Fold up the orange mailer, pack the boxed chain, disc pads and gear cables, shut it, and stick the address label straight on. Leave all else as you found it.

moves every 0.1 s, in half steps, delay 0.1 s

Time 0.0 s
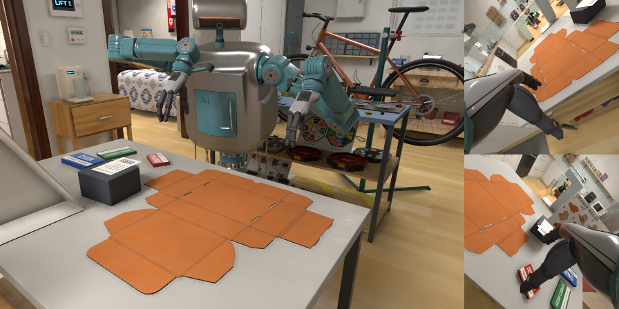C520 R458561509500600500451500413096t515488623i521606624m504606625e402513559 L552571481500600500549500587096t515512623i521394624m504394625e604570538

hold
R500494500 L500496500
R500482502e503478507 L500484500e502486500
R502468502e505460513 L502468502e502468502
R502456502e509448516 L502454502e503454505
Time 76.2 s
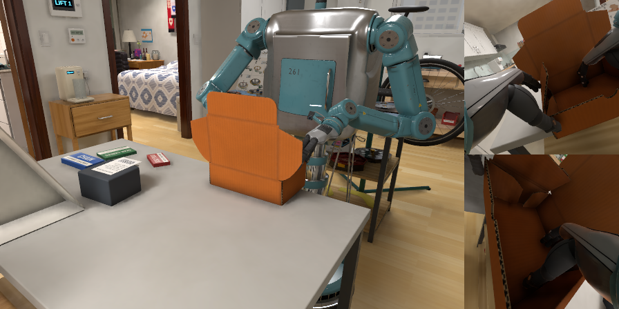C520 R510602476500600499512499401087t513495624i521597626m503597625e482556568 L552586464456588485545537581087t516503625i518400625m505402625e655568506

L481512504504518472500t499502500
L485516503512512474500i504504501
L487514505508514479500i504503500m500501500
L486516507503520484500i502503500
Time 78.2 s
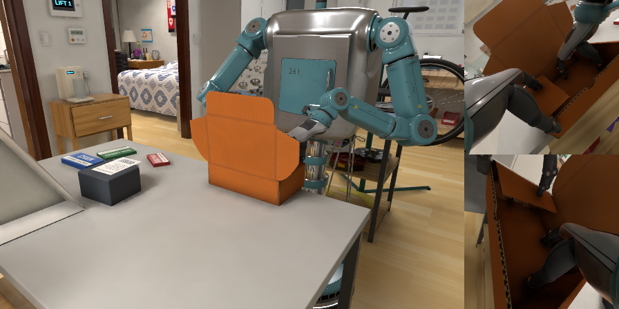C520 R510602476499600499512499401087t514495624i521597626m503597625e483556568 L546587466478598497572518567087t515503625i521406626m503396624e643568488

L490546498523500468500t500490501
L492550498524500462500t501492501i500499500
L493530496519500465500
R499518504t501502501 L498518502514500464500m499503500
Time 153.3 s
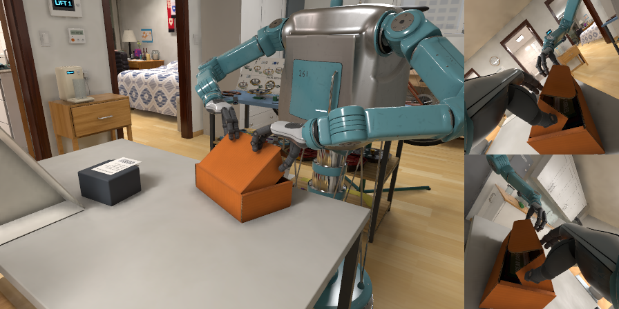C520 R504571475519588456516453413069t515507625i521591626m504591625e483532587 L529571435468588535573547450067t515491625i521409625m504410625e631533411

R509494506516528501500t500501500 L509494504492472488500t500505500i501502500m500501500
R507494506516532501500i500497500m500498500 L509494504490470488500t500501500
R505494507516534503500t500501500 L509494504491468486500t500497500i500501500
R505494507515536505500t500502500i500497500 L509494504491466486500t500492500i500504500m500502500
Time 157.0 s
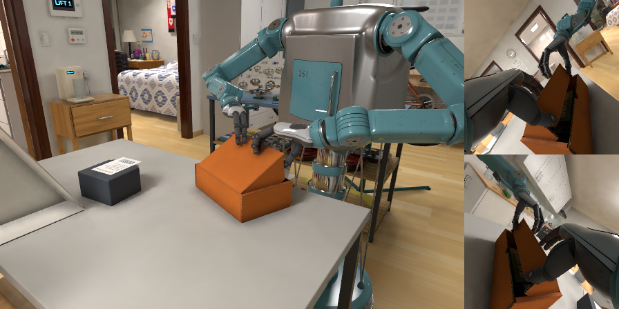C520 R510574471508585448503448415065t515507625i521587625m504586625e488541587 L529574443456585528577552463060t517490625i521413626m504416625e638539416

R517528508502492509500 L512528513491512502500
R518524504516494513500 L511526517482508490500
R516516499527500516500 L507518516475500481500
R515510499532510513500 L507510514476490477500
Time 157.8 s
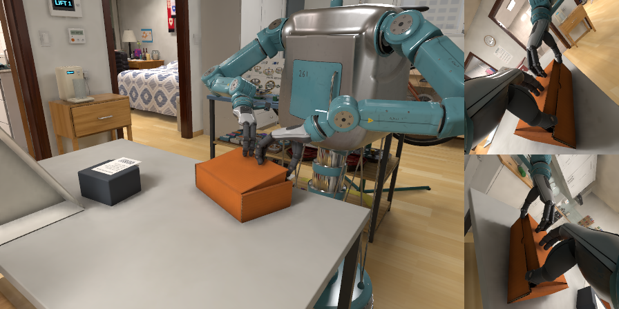C520 R516581473495597477503477403065t515507625i521587625m504586625e487542573 L533581447477597505587523456063t515491625i521413626m504415625e632538414

R507516495531498508500 L499518506479500475500
R503516496521498506500 L499516504487502483500
R500502498512500502500 L500502502494502491500
R500470500504500501500e490478488 L500472502i501502500
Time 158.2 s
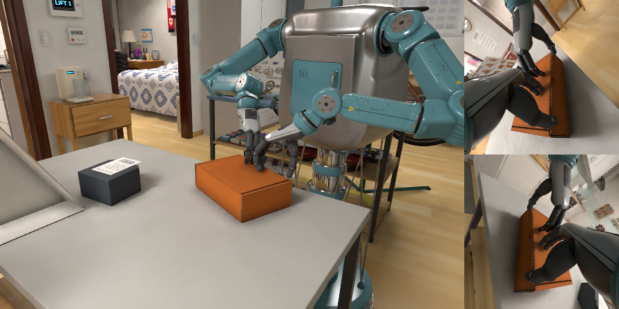C520 R517585473490599496504496400065t515507625i521587625m504586625e487540564 L533585448491599493589505455065t515493625i521412625m504414625e625540414

R492448507496502497500t500499500i500502500m500502500e483472505 L502450490502498500500t500502500i501500500m500498500
R473450521489510494500 L507450465509490506500i500499500
R454460535484516488500t500497500i500503500m500503500 L511458445518484510500t500503500i500496500m500497500
R444464542481520486500 L516464434522480513500
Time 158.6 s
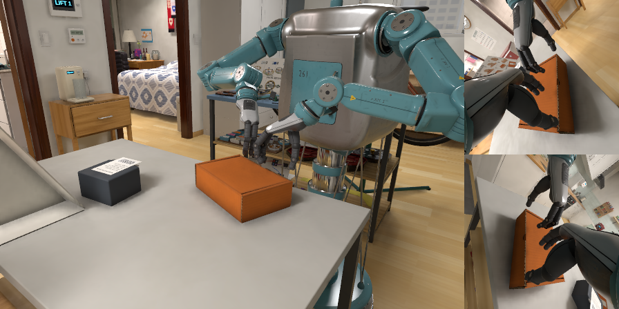C520 R513575476492599492499492400067t515506625i521588625m504588625e483536571 L534576443490599496591508459067t515494625i521413626m504412625e630535411

R444466543479520485500t500504500i500494500m500495500 L517466430522478513500t500497500i500505500m500505500
R442466543479520485500t500511500i500488500m500489500 L517466428522478513500t500491500i500511500m500511500
R442466543479520485500t500511500i500488500m500488500 L517466430521480515500t500491500i500511500m500512500
R442466543479522485500t500510500i500488500m500488500 L517466430521480515500t500491500i500512500m500512500
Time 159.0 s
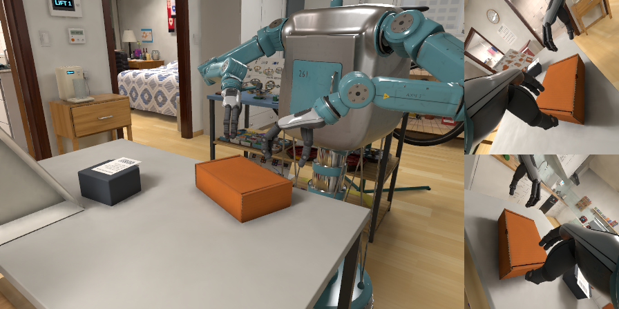C520 R501568485501597477482477404054t515512625i521580625m504581625e483532591 L537568429480597510595522476056t515490625i521419626m504419625e642525410

R451472537482518488500t500510500i500495500m500495500 L515472440520482512500t500491500i500505500m500505500
R473486521489510492500i500495500m500495500 L507484465511488506500t500491500i500506500m500505500
Rt500503500i500497500m500496500 Lt500497499i500505499m500503499
R498500500500500500500i500498500m500498500 Li500502500m500501500
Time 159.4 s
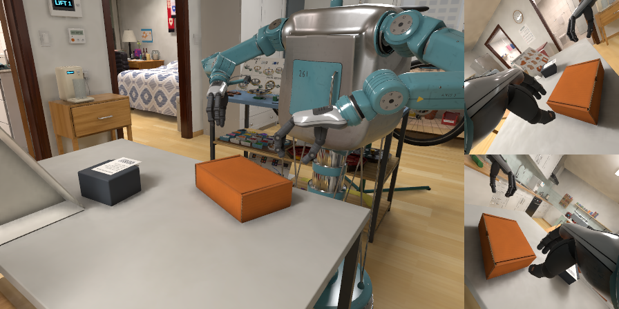C520 R493563491505594466471469410035t515522625i521572625m504572625e485529601 L539563419471594518595531489037t515479625i521428626m504427625e647521410

Rt501509498i500494499m500496499 Lt500498499i500501500m500501500
Rt500502500i500499500m500499500 Lt501486497i499507498m500504499
Lt500498500i500501500m500502500
Lt500496500i500504500m500502500
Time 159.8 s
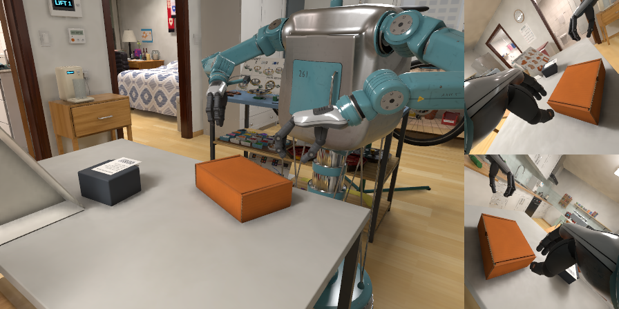C520 R493563491505594466471469409028t515526624i521568625m504569625e485529601 L539563419472594518595531489026t516472623i521433624m504431625e647521410

R500502498 Lt499504502i500497501m500499501
R496506497501496506500t500499500
R493512496503492515500
R487516495506486522500 Lt500501500
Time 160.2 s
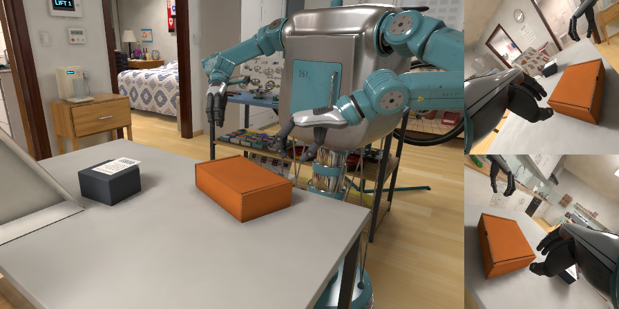C520 R493564490502594467474469409030t515524625i521569625m504569625e485529600 L539563420472594518595530489030t515476625i521431625m504430625e647521410

R481522494506480530500
R473528490508476539500e489488483
R468534489511472545500
R461536490512466551500
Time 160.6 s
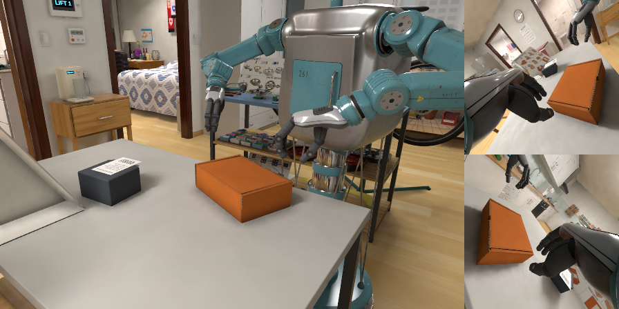C520 R487569489484595471496470405031t515524625i521569625m504569625e483527597 L539563420472594518595530489031t515476625i521431625m504430625e647521410

R457538489514462558500
R451538490517458565500
R447538491518454569500
R443538490521450574500
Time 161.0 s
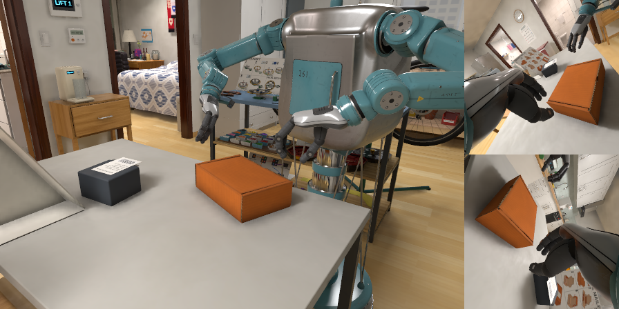C520 R476577487452583472534488407031t515524625i521569625m504569625e480525592 L539563420472594518595530489031t515476625i521431625m504430625e647521410

R438534491523448576500
R437528491524446579500
R434524494526446579500e489482473
R436518495529446578500e491484474
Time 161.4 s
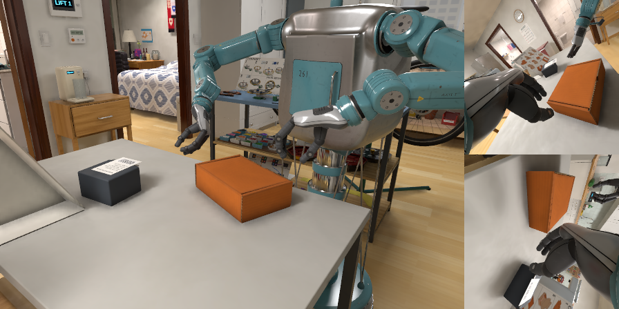C520 R462582485426553460562532428031t515524625i521569625m504569625e478521586 L539563419472594518595530489031t515476625i521431625m504430625e647521410

R436512495531446576500e491480476
R440508496531446576500
R443504498530448572500
R447500499529452565500e494478480
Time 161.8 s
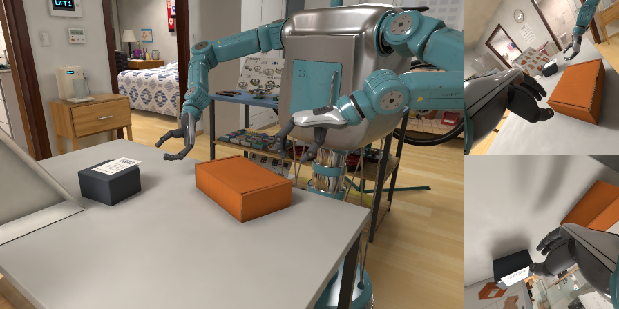C520 R449584483425522438552578465031t515524625i521569625m504569625e476516581 L539563419472594518595530489031t515476625i521431625m504430625e647521410

R453498500527456559500e495482483
R459498502524462550500e495482483
R465496501524468544500e497484487
R473496503519474537500
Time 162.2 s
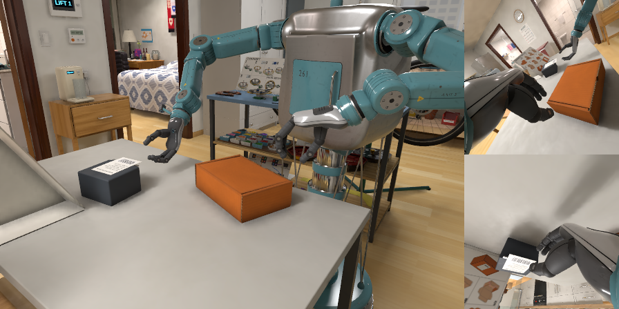C520 R439583482442508419522597494031t515524625i521569625m504569625e475512577 L539563420472594518595530489031t515476625i521431625m504430625e647521410

R479496504515480528500
R485498501510486519500
R492498500
R498500500502498502500
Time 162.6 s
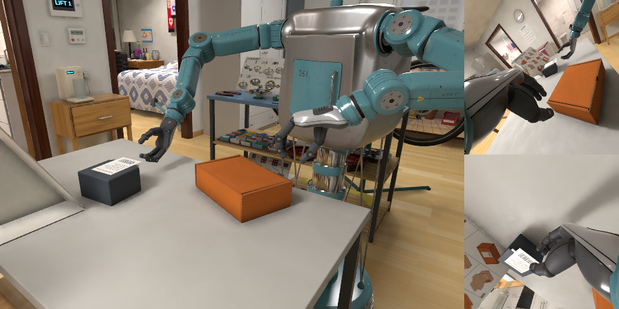C520 R436582482452507413504600506031t515524625i521569625m504569625e475510576 L539563420472594518595530489031t515476625i521431625m504430625e647521410

hold
hold
R490520480493502503500t500502500
R478538461487502505500t500506499i500497500m500498500
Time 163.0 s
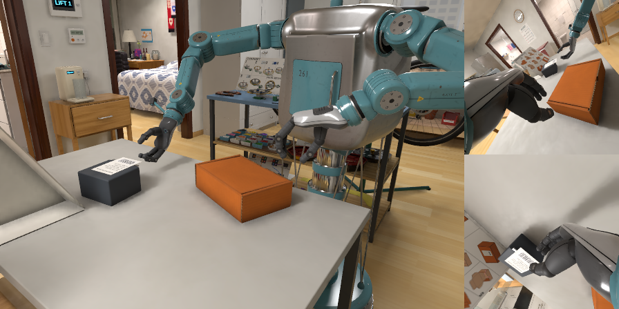C520 R435582482452506412503600506031t515524625i521569625m504569625e475513575 L539563420472594518595530489031t515476625i521431625m504430625e647521410

R474532458t500503500i500498500
R477514463t500505500i500495500m500495500
R484500470498500502500i500495500m500495500
R490500480t500504500i500495500m500495500
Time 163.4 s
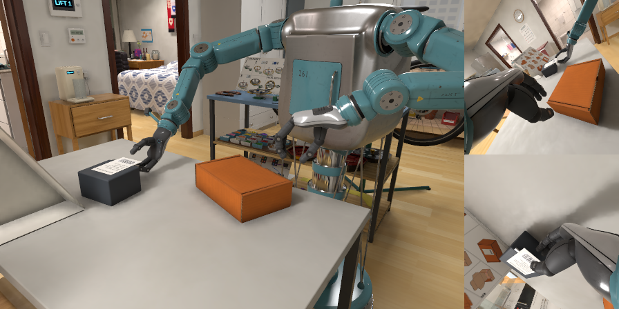C520 R430587473452500412501600500022t515529624i521566625m504566625e477521567 L539563419472594518595530489031t515476625i521431625m504430625e647521410

Rt500503499i500498499m500499499
R499500496t500508498i500495499m500497499
Rt500501500i500499500m500499500
Rt500503499i500497500m500498500
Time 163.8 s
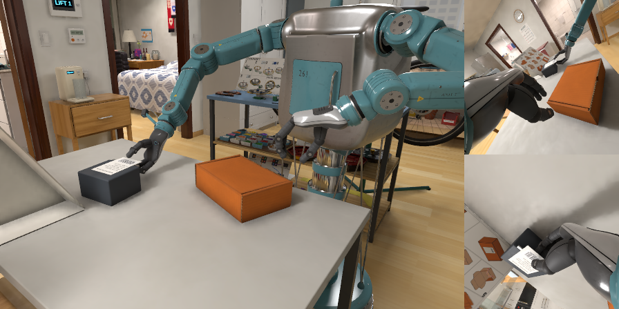C520 R429587471452500412500600500011t515535623i521560625m504562625e478521565 L539563420472594518595530489031t515476625i521431625m504430625e647521410

Rt500500501i500498501m500497501
Rt500501501i500497501m500496501
Rt500501501i500496500m500496500
Rt500504501i500494500m500494500
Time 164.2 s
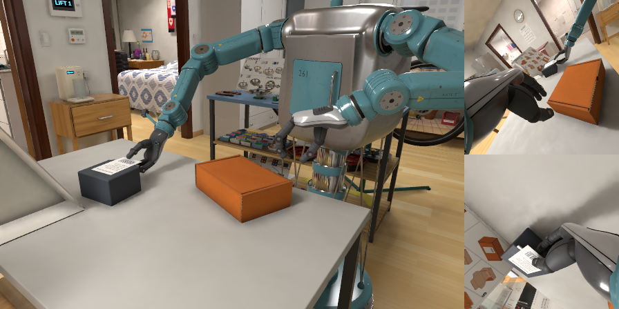C520 R429587471452500412500600500007t515536624i521557626m504558626e477521565 L539563420472594518595530489031t515476625i521431625m504430625e647521410

Rt500504500i500494500m500494500
Rt500505500i500495500m500495500
Rt500504499i500496499m500498499
Rt501510496i500493497m500497498
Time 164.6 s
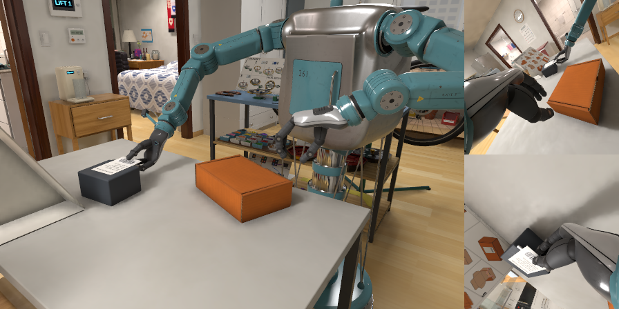C520 R429587472452500412500600500000t515539625i521552626m504553626e477521565 L539563420472594518595530489031t515476625i521431625m504430625e647521410

Rt501516494i499491496m500496497
Rt501516493i499490495m500495497
hold
R500500502t501515495
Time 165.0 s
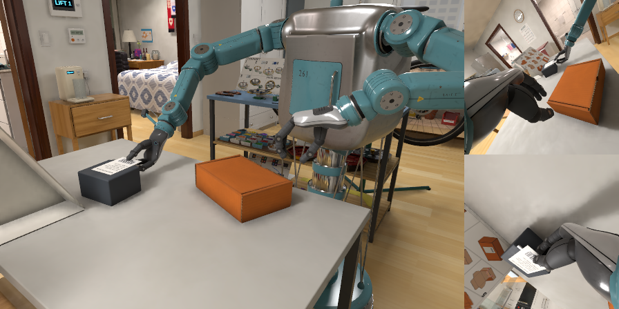C520 R429587471452500412500600500000t515541624i522551625m504552625e478521565 L539563419472594518595530489031t515476625i521431625m504430625e647521410

R503478505504500499500
R506442509509500496500
R518422514519500490500
R528424514528500483500e497342456
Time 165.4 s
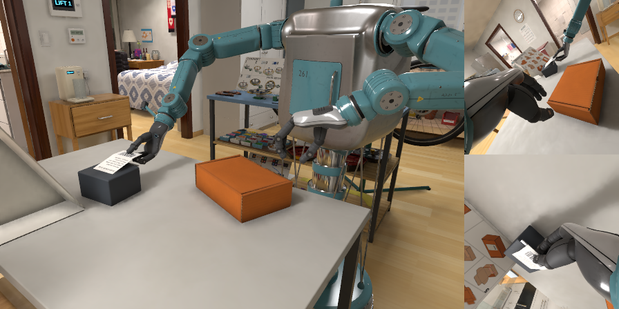C520 R431578473452507412504600506000t515541624i522551625m504552625e475505564 L539563420472594518595530489031t515476625i521431625m504430625e647521410

R534434511530504482500e515352446
R550446506527510479500e524382452
R568456498523514476500e525416466 L493502505498506498500t500498500i500501500m500501500
R588466490524514474500e516454483 L479504514493516494500t500493498i500503499m500502499
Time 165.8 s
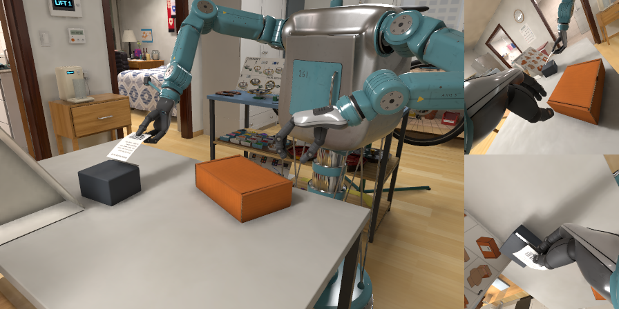C520 R441567474450531419519595524000t515541624i522551625m504552625e478481556 L539563420473594518595530488030t515476625i521431625m504430625e646522410

R604472481521514480500e508480489 L463506519488526491500t500497500i500503500m500503500
R612486480514516491500e504504482 L458510524486530489500t500495499i500503500m500502500
R613492479508516502500e501520476 L458508524486530487500t500502501i500499501
R611498478503516507500e505532464 L460508524486530487500t500499500i500501500m500501500
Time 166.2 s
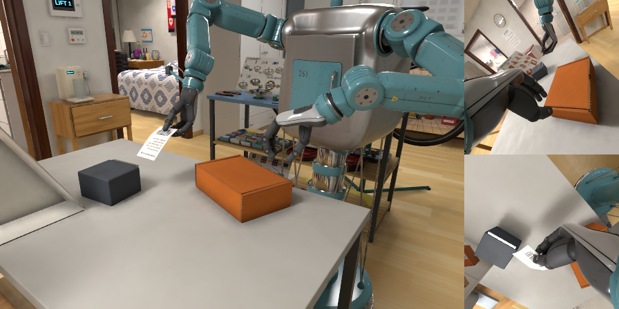C520 R464564471444543429530590531000t515541624i522551625m504552625e479480552 L531565424483598514592520466023t515471624i521434625m504433625e631529409

R610502480500518508500 L458508524486530489500t501491498i500506498m500504499
R610504480500518508500e527518428 L458508524486530489500t500498500i500504500m500504500
R613510479500516508500e528546426 L460508526486530487500t500496499i500503499m500502499
R610516480500516510500e532568425 L460508526486530487500t499504501i500498501m500500501
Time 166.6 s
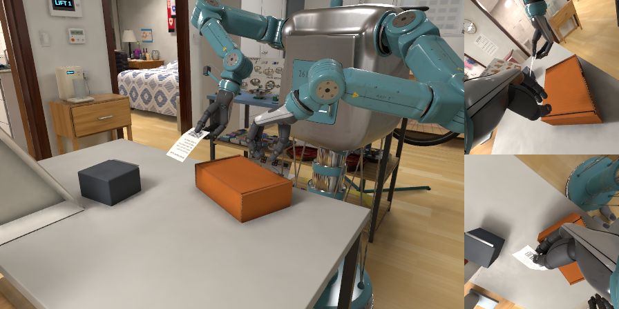C520 R487564466433539437528592528000t515541624i522551625m504552625e484486539 L523567429495600506583508445015t516467623i521438625m504437625e614532409

R606524481498516512500 L458510526486530489500t499499501i500503501m500504501
R604530481495516513500e561556415 L460508524486530489500i500502501
R600532482495516515500e565576426 L467506520489526492500t500497499i500502499m500502499
R587528485495514513500e558586445 L481502512495514495500t501489497i500507498m500504498
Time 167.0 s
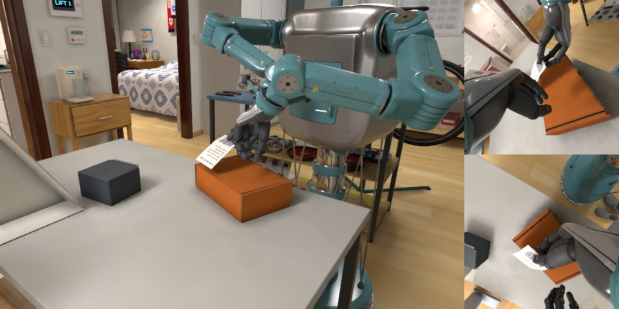C520 R509570462422531445522595523000t515541624i522551625m504552625e495501522 L515569434503600497569496428012t515466624i521440625m504440625e598531412

R564522489496510509500e546572467 Lt500499500i500501500m500501500
R532510494e523540486 Lt500502501
R509502498e507510497 Lm500499501
L500502500
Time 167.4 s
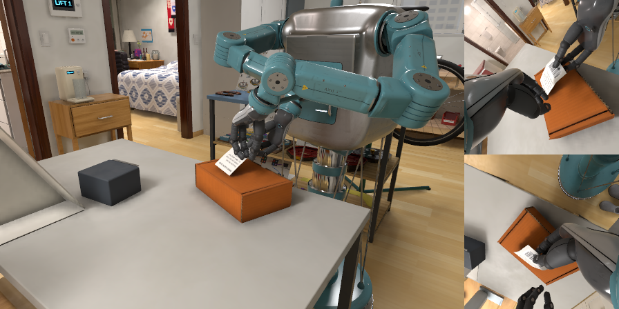C520 R517572461419527448519596520000t515541624i522551625m504552625e501511517 L514569435504600497568495427009t515465624i521441625m504441625e596530412

hold
R502508500497500495500 L494504507
R502526502493500484500e481534525 L476514526
R501538504495500474500e473556539 L461524541
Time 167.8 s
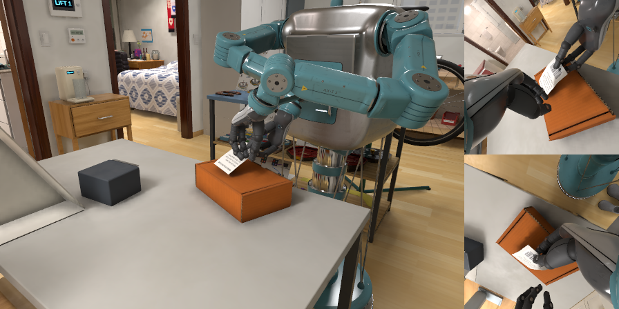C520 R518575461420529448523596518000t515541624i522551625m504552625e500513519 L512570437504600497568495427010t515466624i521441625m504441626e595531414

R499536504504500470500e477556540 L455528548498502500500
R502526500515500468500e486536530 L460530547
R500518498521500468500 L465538542
R496512497518498471500 L471538531
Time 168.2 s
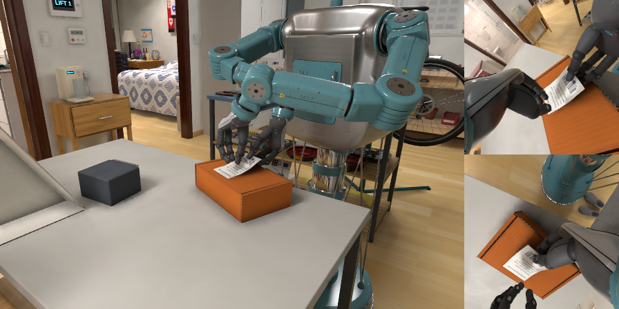C520 R518582461429551452544586526000t515541624i522551625m504552625e496521526 L504577446504600496568494427010t515466624i521441625m504441626e586534419

R498508500510498484500t502515494i498489496m501495498 L484522517
R500502500 L495506505
hold
hold
